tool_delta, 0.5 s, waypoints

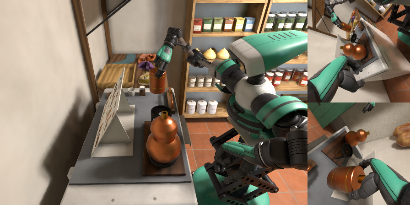R 24 437 962, -47 88 4, -8 0 -100, 81, tips 15 -1 125, 24 95 126, 6 95 125, -11 43 56, -22 41 51. L 198 472 346, -41 91 -12, 29 0 -96, 22, tips 15 -28 124, 24 -65 125, 7 -65 125, -10 -40 66, -21 -39 60. Base. Camera 1564, 0 55 83, 100 0 0

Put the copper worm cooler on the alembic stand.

R523659464484500472486t500539497i498479500m500480499r500500500l501499500 L500500499500500500499t500500500i500500500r500500500l500500500 B500500500
